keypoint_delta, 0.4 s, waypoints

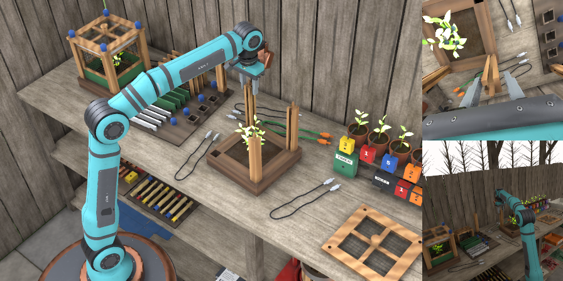R 38 1209 1546, 0 100 0, -71 0 71, 46. Base. Camera 2298, -6 69 73, 100 9 0

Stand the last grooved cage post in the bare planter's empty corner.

R500491500 B500500500
